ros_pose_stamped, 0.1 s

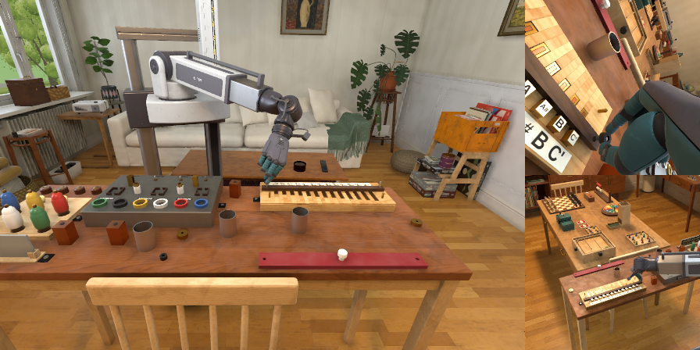R 627 216 71, -17 -38 -91, 94 -33 -4, 0, tips 13 34 122, 16 61 122, 7 33 78, -8 30 70, -17 31 62. Base. Camera 1284 -46 426, -84 31 -44, 34 94 2
pose: {position: {x: 0.6273, y: 0.2159, z: 0.0707}, orientation: {x: 0.795, y: 0.568, z: -0.184, w: 0.108}}
gripper: {position: 0.0000}
thumb: {thumb_x: 0.0133, thumb_y: 0.0339, thumb_z: 0.1219}
index: {index_x: 0.0163, index_y: 0.0608, index_z: 0.1220}
middle: {middle_x: 0.0066, middle_y: 0.0329, middle_z: 0.0775}
ring: {ring_x: -0.0079, ring_y: 0.0296, ring_z: 0.0702}
little: {little_x: -0.0170, little_y: 0.0309, little_z: 0.0623}
base: {forward: 0.0000, left: 0.0000, turn_left: 0.000}

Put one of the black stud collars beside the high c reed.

pose: {position: {x: 0.6271, y: 0.2158, z: 0.0618}, orientation: {x: 0.795, y: 0.568, z: -0.184, w: 0.108}}
thumb: {thumb_x: 0.0137, thumb_y: 0.0386, thumb_z: 0.1206}
index: {index_x: 0.0170, index_y: 0.0565, index_z: 0.1208}
middle: {middle_x: 0.0066, middle_y: 0.0330, middle_z: 0.0777}
ring: {ring_x: -0.0082, ring_y: 0.0295, ring_z: 0.0683}
little: {little_x: -0.0164, little_y: 0.0311, little_z: 0.0634}
base: {forward: -0.0002, left: -0.0001, turn_left: 0.000}
